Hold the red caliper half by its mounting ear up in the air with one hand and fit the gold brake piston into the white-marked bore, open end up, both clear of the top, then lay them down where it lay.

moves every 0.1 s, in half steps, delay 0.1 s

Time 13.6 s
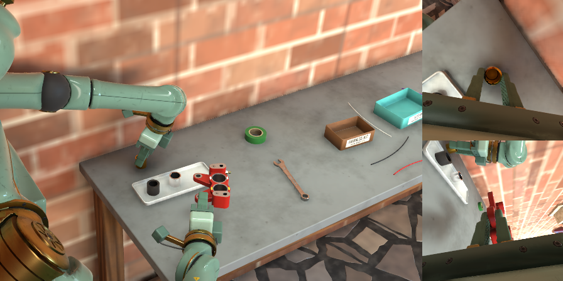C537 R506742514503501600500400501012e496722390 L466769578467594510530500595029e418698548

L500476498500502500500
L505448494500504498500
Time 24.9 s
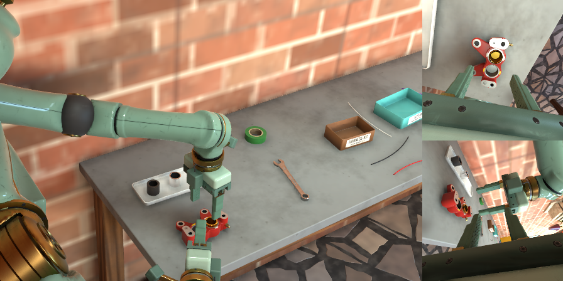C537 R505741488503500600500400500042e496718365 L508752517501600500563500422066e436700529

hold
L500498500
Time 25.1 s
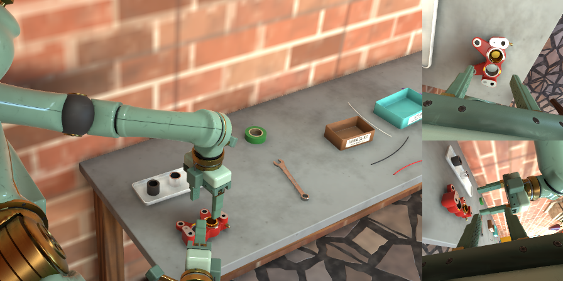C537 R505742488503500600500400500042e496718365 L508752517501600500563500422066e436699529

hold
hold
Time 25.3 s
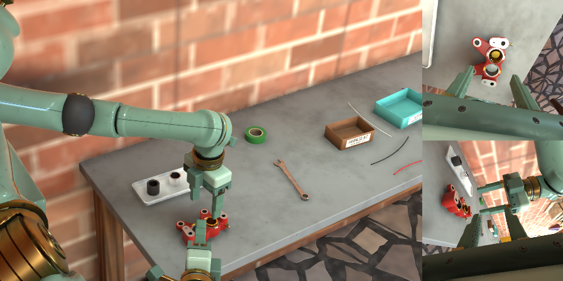C537 R505742488503500600500400500042e495718365 L508752517501600500563500422066e436699529

hold
hold
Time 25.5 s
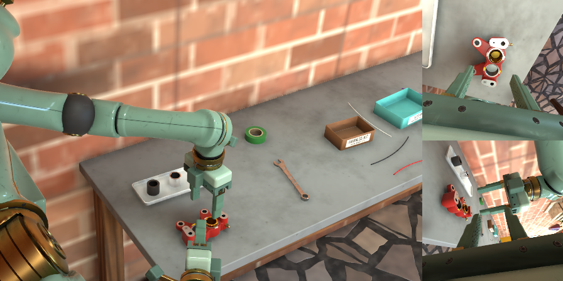C537 R505742488503500600500400500042e495718365 L508752517501600500563500422066e436699529

hold
hold
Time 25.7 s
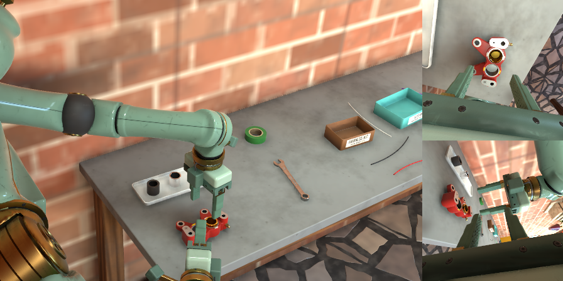C537 R505742488503500600500400500042e495718365 L508752517501600500563500422066e436699529

hold
hold
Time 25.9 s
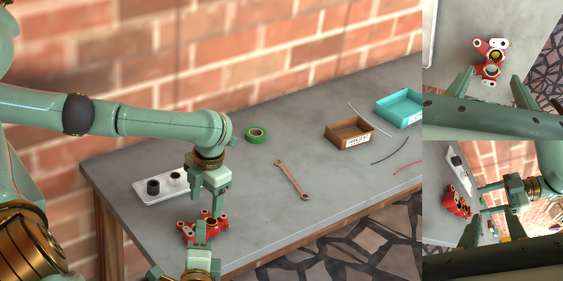C537 R505742488503500600500400500042e495718365 L508752517501600500563500422066e436699529

done
